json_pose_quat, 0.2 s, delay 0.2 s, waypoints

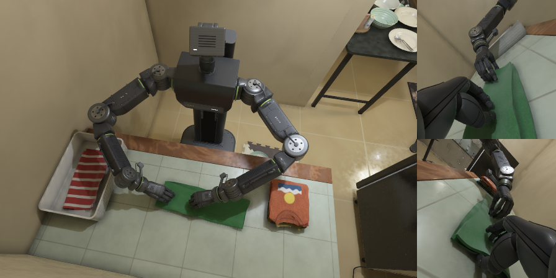R 535 -99 875, 2 23 -97, 10 97 23, 43, tips 11 23 103, 18 85 105, 3 73 105, -11 72 102, -23 74 92. L 541 45 882, 13 -34 -93, -32 88 -37, 6, tips 13 -30 104, 18 -48 105, 3 -49 105, -11 -49 102, -23 -51 92. Base. Camera 760 122 1909, -46 -7 -89, -18 98 2
{"right": {"position": [0.535, -0.099, 0.875], "rotation": [0.002, 0.048, 0.992, 0.116], "gripper": 0.043, "thumb": [0.011, 0.023, 0.103], "index": [0.018, 0.085, 0.105], "middle": [0.003, 0.073, 0.105], "ring": [-0.011, 0.072, 0.102], "little": [-0.023, 0.074, 0.092]}, "left": {"position": [0.541, 0.045, 0.882], "rotation": [0.034, -0.170, 0.968, -0.183], "gripper": 0.006, "thumb": [0.013, -0.030, 0.104], "index": [0.018, -0.048, 0.105], "middle": [0.003, -0.049, 0.105], "ring": [-0.011, -0.049, 0.102], "little": [-0.023, -0.051, 0.092]}, "base": [0.000, 0.000, 0.000]}

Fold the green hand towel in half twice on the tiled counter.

{"right": {"position": [0.535, -0.098, 0.875], "rotation": [0.001, 0.048, 0.996, 0.073], "gripper": 0.044, "index": [0.018, 0.088, 0.104], "ring": [-0.011, 0.073, 0.103], "little": [-0.023, 0.075, 0.091]}, "left": {"thumb": [0.013, -0.029, 0.105], "middle": [0.003, -0.048, 0.105]}}
